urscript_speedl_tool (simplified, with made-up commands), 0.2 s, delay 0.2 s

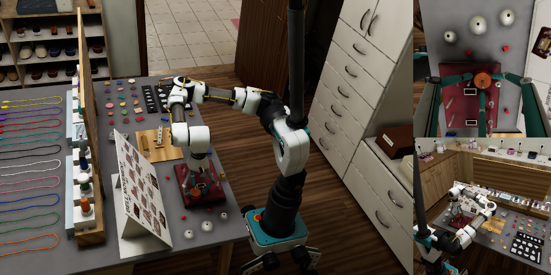R 22 1166 969, -1 100 -1, -97 -1 25, 53, tips 0 -33 200, 28 17 199, -29 17 200. Base. Camera 1228, 4 67 74, 100 -6 0

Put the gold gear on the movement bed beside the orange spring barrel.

speedl(in_tool([-0.129, 0.076, -0.077, 0.00, -0.03, 0.29]), a=5)
rq_move(212)
set_thumb([0.000, 0.038, 0.000])
set_index([-0.033, -0.020, 0.000])
set_middle([0.036, -0.018, 0.000])
set_base([0.000, 0.000, 0.00])
